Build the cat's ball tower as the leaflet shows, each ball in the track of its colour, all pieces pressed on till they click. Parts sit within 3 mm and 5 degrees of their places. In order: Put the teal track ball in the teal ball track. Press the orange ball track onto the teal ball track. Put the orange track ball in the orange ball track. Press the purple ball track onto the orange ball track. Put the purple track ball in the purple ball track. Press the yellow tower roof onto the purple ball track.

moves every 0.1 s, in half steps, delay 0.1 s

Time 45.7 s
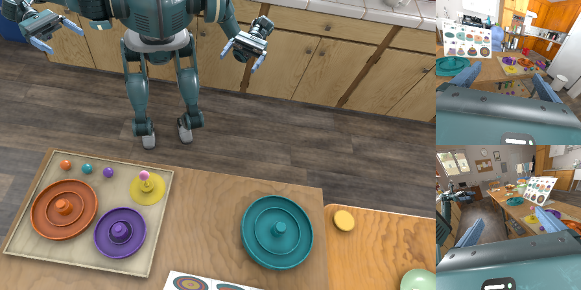C559 R402668437586506450450492414110e340693533 L537681440451507413413503550110e557742526

hold
R500494500 L500494500
R500482500e500482500 L500482500e500482500
R500466500e500464500 L500466500e497466501
R500454500e500456500 L500454500e503456499
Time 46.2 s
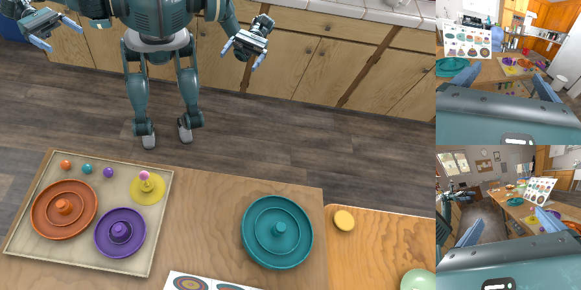C559 R402665437586506450450492414110e340691533 L537678440451507413413503550110e558740525

R500450500e497456496 L500450500e509454495
R500454500e499458497 L500454500e506456496
R500460500e500460500 L500460500e500460500
R500462500e500460500 L500462500e497462501
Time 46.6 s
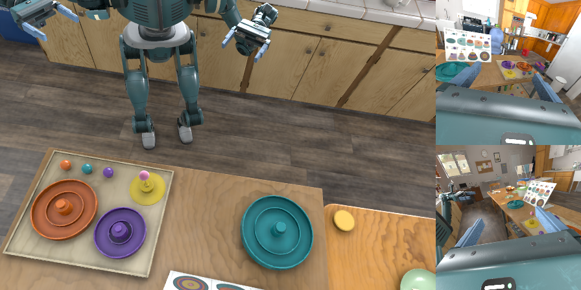C559 R402654437586507450450492414110e340682532 L537668440451507413413503550110e559730525

R500464500e502462501 L500464500e495464502
R500476500e505468504 L500476500e487470509
hold
hold
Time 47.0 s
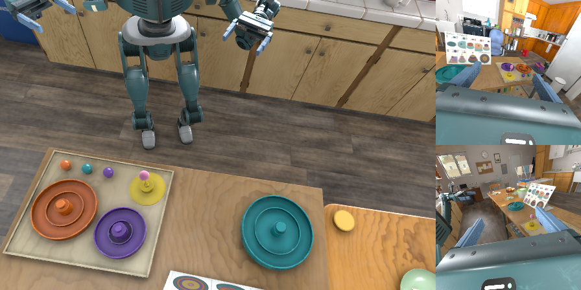C559 R402648437586506450450492414110e340673533 L537661440451507413413503550110e558722526

hold
hold
R500498500 L500498500
B501499498
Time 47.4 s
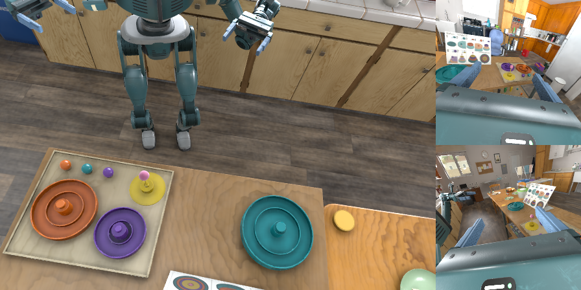C559 R402648437586506450450492414110e340673533 L537662440451507413413503550110e557722526

B508494489
B519487473
B529479457
B537472445
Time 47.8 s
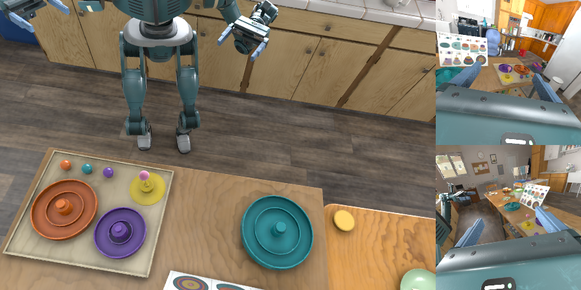C559 R395648435583506445445491417110e339673533 L530661430446507416416503554110e556722518

B542468438
B543467436
B540468439
B535472446
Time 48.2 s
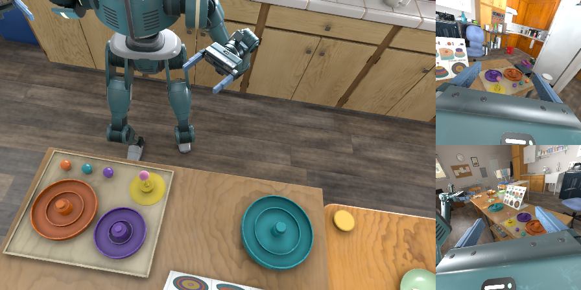C559 R369648427571507430430492429110e334673535 L501662397431507428428503569110e544722480

B528479458
B518487473
B507495489
hold
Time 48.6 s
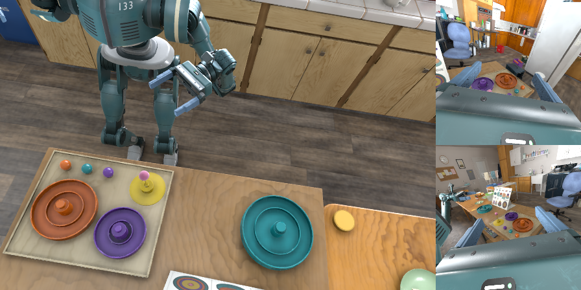C559 R353648426563507422423492437110e329673537 L480662380423508436436503577110e530722455

hold
hold
hold
hold
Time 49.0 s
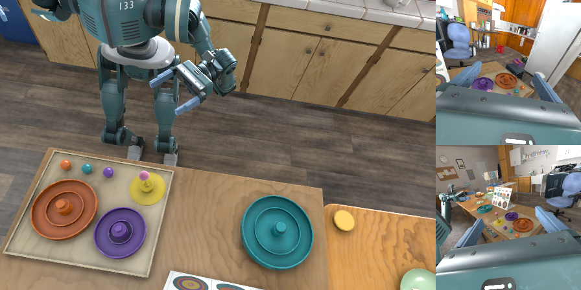C559 R354648426563506423423492437110e329673537 L481661381423507436436503577110e530722455

hold
L488490492504500497460
L471478482508500493460
L452470470512498488460
L433470464517498484460e541422387
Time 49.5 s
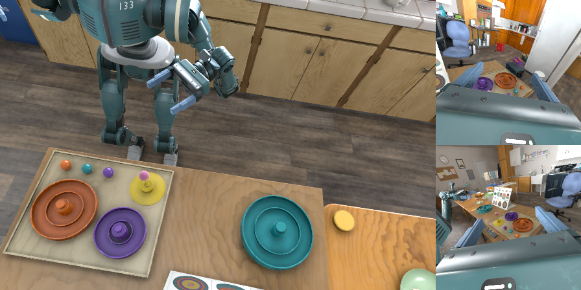C559 R353648426563506423423492437110e329673537 L478659379424511436436502577097e534719449

L420482459518496480467e518416378
L412500458521496479500e489422379
L407518462521496479500e461440392
L406536469521496479500e438460411
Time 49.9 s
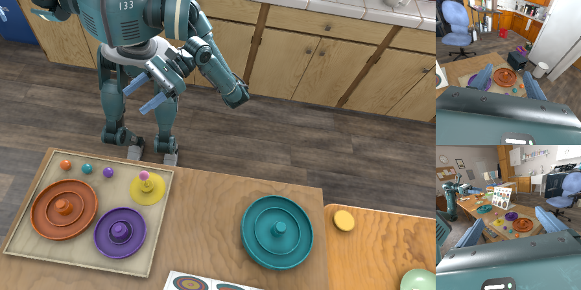C559 R353648426563506422423492437110e329673537 L461656370429531437434501575061e538701423

L410552475521498479500e429476431
L415562479521498479500e429490448
L422572483520498481500
L426578487519498483500
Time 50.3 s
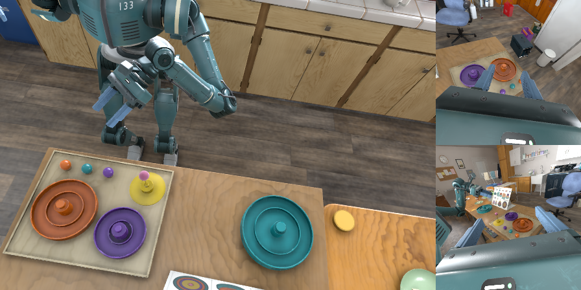C559 R353648426563507422423492437110e329673537 L442667364437552442432500574055e524695407

L431586491518498482500
L434588495518498482500
L440592496517498484500
L444594497517498484500
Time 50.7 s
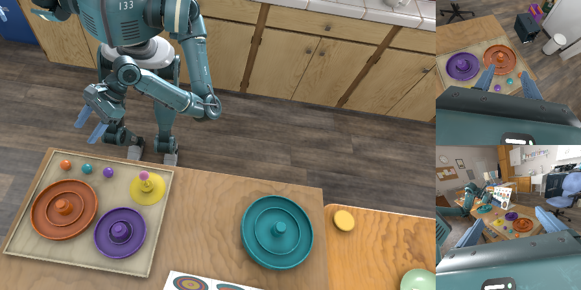C559 R353648426563507422423492437110e329673537 L426685362447568450431500572055e511697403

L449596500517498484500
L453596502516498485500
L461592503513498486500e459524511
L468586502511498487500
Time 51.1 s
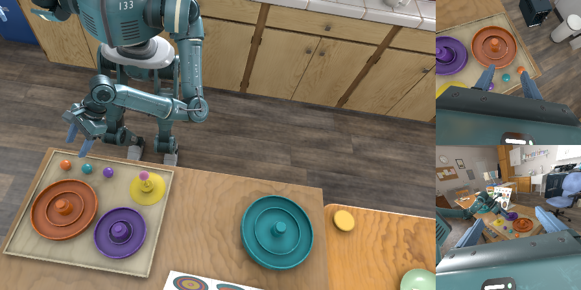C559 R353648426563507422423492437110e329673537 L415707361457580458430500571055e501700403

L479568503508498493500
L488548503506498496500
L496526503
hold
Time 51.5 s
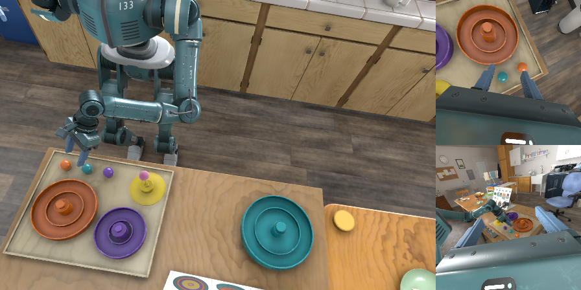C559 R353648426563507423423492437110e329673537 L410722362464585463428500570055e495704406

L500500500
hold
L502502501
L511508501
L517520501501500498500
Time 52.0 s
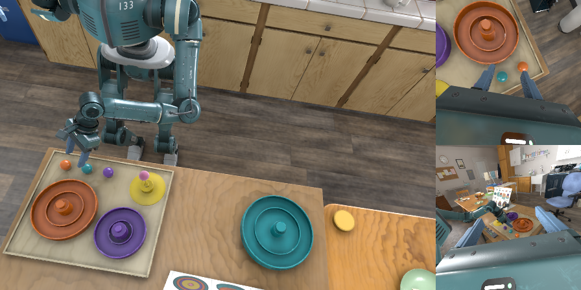C559 R353648426563506423423492437110e329673537 L410724362464586463428500570055e495705406

L514536502
L506552501
L503558499
L501558498
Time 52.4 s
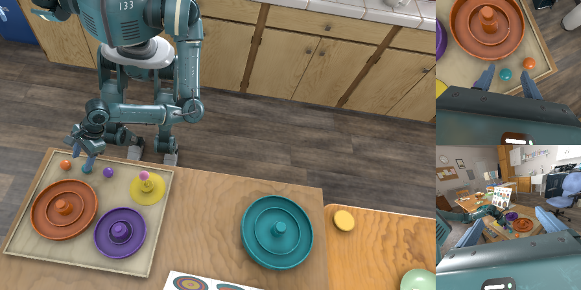C559 R353648426563506423423492437110e329673537 L413733363464586463428500570055e499707409

L500550500
L500542500
L500530500
L500522500
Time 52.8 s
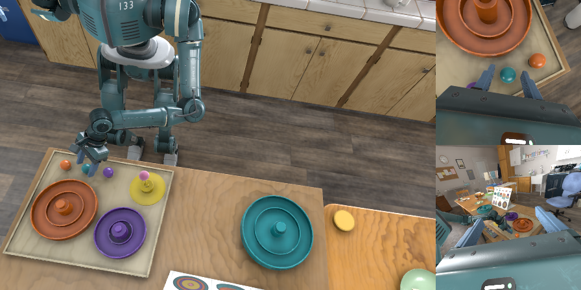C559 R353648426563506423423492437110e329673537 L413743362464586463428500570055e500711412

L500510500
hold
L500500500
hold
L500500500500500500460
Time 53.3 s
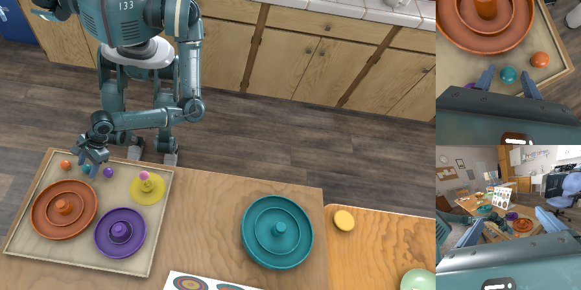C559 R353648426563506423423492437110e329673537 L413745362464586463428500570055e500712413

L500500500500500500460
L500500500500500500460
L500500500500500500460
L500500500500500500464
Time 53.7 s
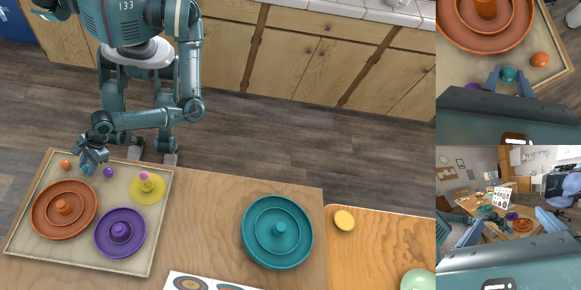C559 R353648426563506423423492437110e329673537 L413745363464586463428500570035e500712413

hold
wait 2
L504480500500498500500
L511460501500496500500
L531446504500492500500
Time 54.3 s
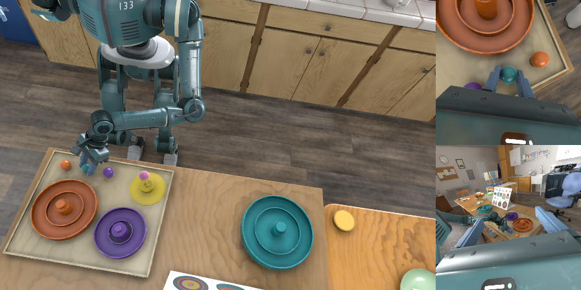C559 R353648426563506423423492437110e329673537 L413744363464586463428500569034e500711413

L556438509500486500500
L575436509500480500500
L587440508500478500500e551494509
L593446505500478500500
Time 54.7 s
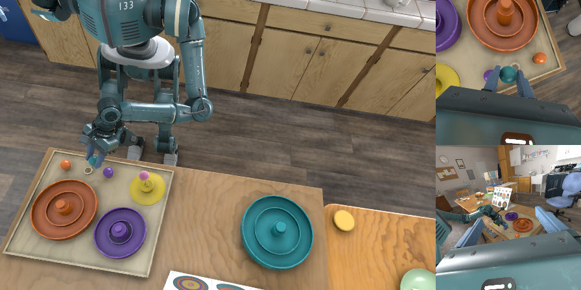C559 R353648426563506423423492437110e329673537 L424730364468586459421500562034e508709412

L598452503501476498500
L601456502501476498500
L603460498500476500500
L604464496500474500500
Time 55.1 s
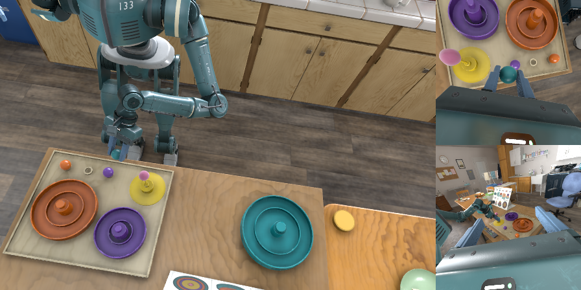C559 R353648426563506423423492437110e329673537 L445719365476585454412500547034e521706415

L605468495501474498500
L606472491499476497500
L607476489498476499500
L608480487500474500500
